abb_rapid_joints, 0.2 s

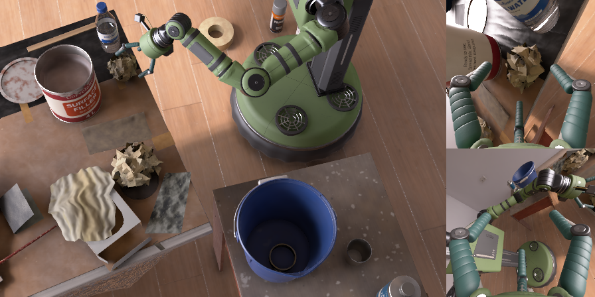R joints 83 38 -36 80 -47 91 -34, 461 -94 318, -17 93 -32, 98 15 -9, 102. L joints 72 25 -55 84 -137 80 8, 685 113 64, 67 -11 -73, -50 -80 -34, 102. Torso joints 520. Camera 714 1229 1774, -12 -40 -91, -97 25 2
T_ROB_R: MoveAbsJ [83.3,37.6,-35.6,80.1,-46.8,90.6,-33.9], vmax, fine, tool0;
T_ROB_R: g_MoveTo 101.9;
T_ROB_L: MoveAbsJ [72.1,25.0,-55.1,84.5,-137.3,79.9,7.5], vmax, fine, tool0;
T_ROB_L: g_MoveTo 102.0;
Set_torso [520.5];

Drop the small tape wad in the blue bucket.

T_ROB_R: MoveAbsJ [83.3,37.6,-35.7,79.9,-46.8,90.6,-34.0], vmax, fine, tool0;
T_ROB_L: MoveAbsJ [71.7,23.2,-55.9,80.5,-137.9,77.0,6.0], vmax, fine, tool0;
